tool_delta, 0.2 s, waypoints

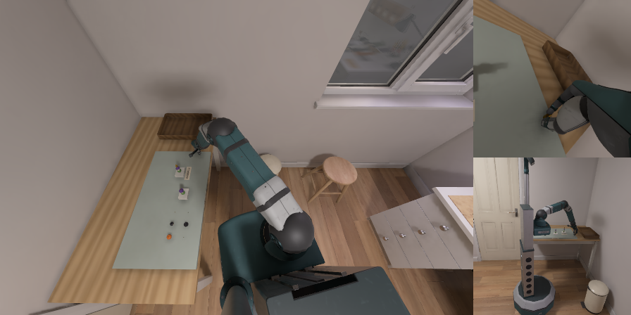R -256 854 626, 0 100 0, -58 0 82, 1, tips 15 35 125, 16 59 126, 6 43 74. Base. Camera 892, 0 83 56, 100 0 0

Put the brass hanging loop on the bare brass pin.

R501499500500500500499t501506498i501494498m500500497 B500500500
